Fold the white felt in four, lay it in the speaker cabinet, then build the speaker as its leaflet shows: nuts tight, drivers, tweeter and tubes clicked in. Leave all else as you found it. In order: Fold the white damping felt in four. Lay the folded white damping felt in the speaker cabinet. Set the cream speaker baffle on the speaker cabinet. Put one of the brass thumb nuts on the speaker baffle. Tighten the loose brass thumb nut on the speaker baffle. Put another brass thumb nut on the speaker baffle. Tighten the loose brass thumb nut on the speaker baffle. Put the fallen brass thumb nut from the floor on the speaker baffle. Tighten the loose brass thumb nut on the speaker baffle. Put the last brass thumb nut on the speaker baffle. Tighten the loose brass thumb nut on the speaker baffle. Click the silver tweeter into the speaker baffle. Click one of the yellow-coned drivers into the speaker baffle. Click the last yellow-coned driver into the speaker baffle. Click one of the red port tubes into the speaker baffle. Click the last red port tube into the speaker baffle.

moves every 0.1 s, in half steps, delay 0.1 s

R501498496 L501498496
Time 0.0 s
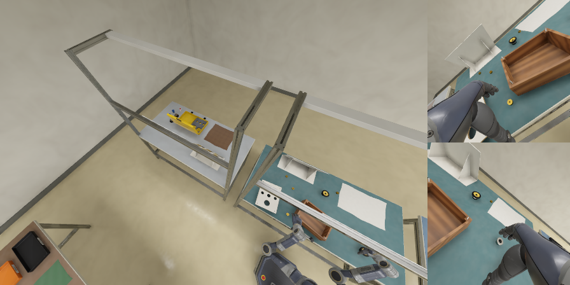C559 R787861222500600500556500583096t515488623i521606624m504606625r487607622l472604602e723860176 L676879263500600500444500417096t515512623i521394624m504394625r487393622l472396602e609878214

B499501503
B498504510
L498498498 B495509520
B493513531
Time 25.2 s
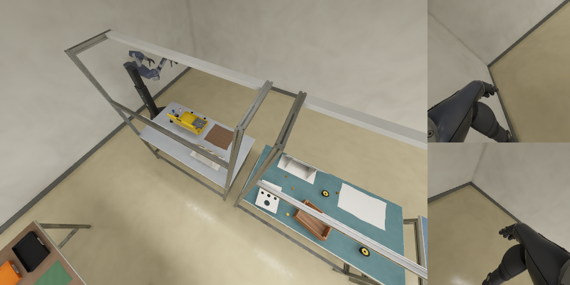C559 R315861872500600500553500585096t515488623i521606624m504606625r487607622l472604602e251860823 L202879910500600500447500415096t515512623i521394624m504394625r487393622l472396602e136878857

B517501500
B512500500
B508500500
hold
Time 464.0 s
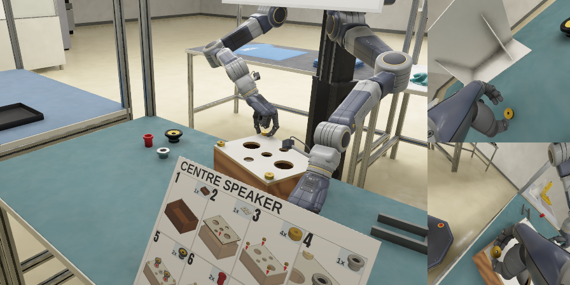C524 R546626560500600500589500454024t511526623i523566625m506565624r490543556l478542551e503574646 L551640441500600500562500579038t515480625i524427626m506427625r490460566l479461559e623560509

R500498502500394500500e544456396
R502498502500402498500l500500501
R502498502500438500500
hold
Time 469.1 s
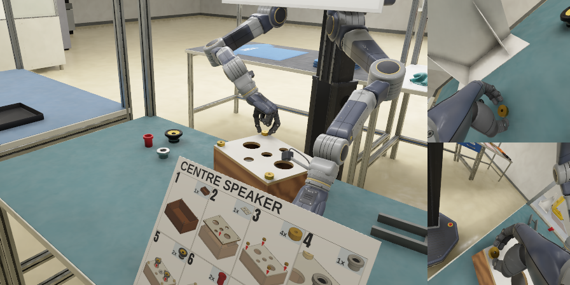C524 R546623560500600500594500465023t510528624i524566624m507566625r490543556l478542551e504571641 L551649441500600500562500579038t515480625i524427626m506427625r490460566l479461559e620565511

R500438504t503487501i500512501m499512500r500498506l501498505e486468494
R502444504t503492500i499506500r500499504e490474494
R502456502t502498500r500500503l500500502e494480494
R502476502r500500502l500501503
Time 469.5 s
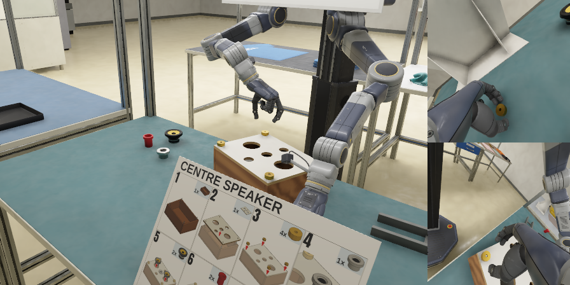C524 R546610560500600500593500464050t514514624i524579625m506579625r490540561l479539556e502566640 L552650441500600500562500579038t515480625i524427626m506427625r490460566l479461559e620567511

Rr500500502
Rr500500502
R500498502r500500502l500500501
Rr500500502
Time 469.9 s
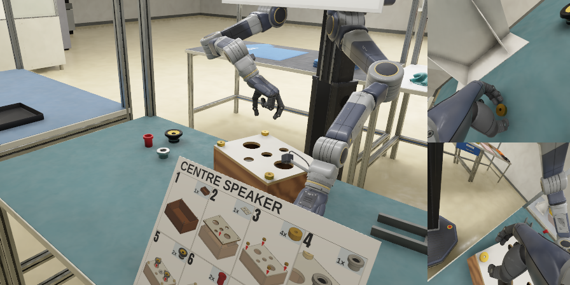C524 R546609560500600500593500465050t514514624i523579625m506579625r490540564l478540558e501564640 L552650441500600500562500579038t515480625i524427626m506427625r490460566l479461559e620567511

Rr500500502l500499501
L500496504
R500498504
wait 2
R502498502
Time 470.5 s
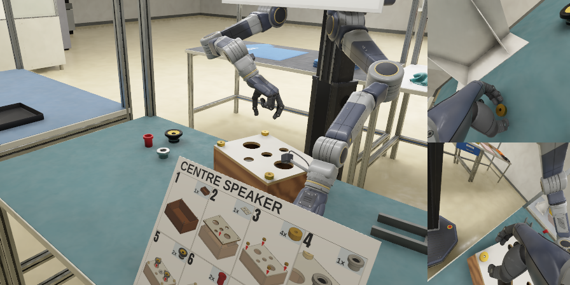C524 R546609560500600500593500465050t514514624i523579625m506579625r490540566l478539559e501564640 L551650441500600500562500579038t515480625i524427626m506427625r490460566l479461559e620566511

hold
Lt500495500i500506500m500505500
hold
Lt500495500i500506500m500505500
Lt500495500i500506500m500505500
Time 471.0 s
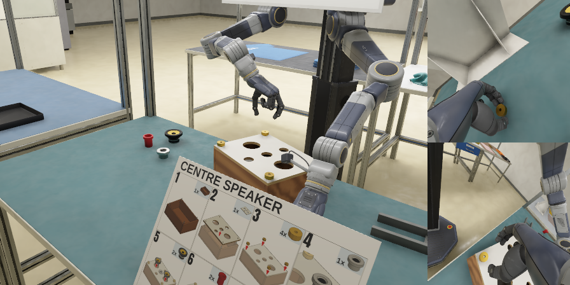C524 R546608560500600500593500465050t514514624i523579625m506579625r490540566l478539559e501564640 L551650441500600500562500579029t515476625i524432626m506431625r490460566l479461559e620566511

Lt500495500i500506500m500505500
Lt500495500i500507500m500505500
Lt499500500i500502499m500505500
Lm500505500
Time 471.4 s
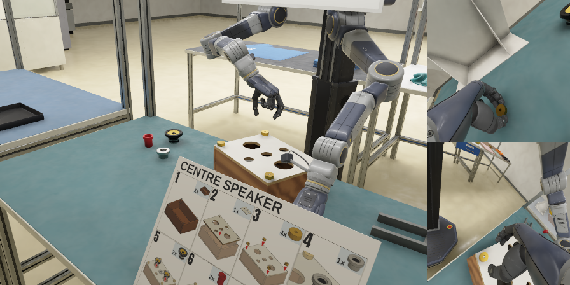C524 R546608560500600500593500465050t514514624i523579625m506579625r490540566l478539559e501564640 L551650441500600500562500579021t515473625i524437626m506436625r490460566l479461559e620566511

Lt500494498i499505498m500501499
Lt501486496i499508498m500502498r500500497l500499498
Lt502484496m500503498l501500497
Li499508498m500505498r500500497l501499497
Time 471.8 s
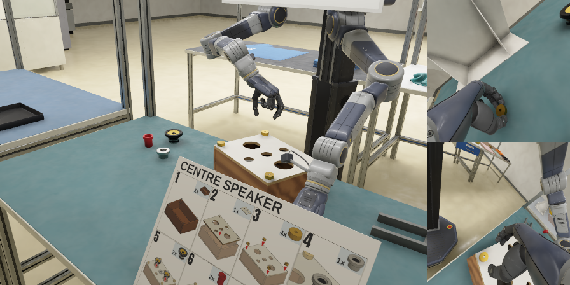C524 R546609560500600500593500465050t514514624i523579625m506579625r490540566l478539559e501564640 L551650441500600500562500579019t514472624i524438626m506437625r490460565l478461558e620566511

Lt502487497r500500497l501499497
L500496502500498500500i498509498r500500497
Lr500500497l500500498
Lt503487497r500500497l500500498
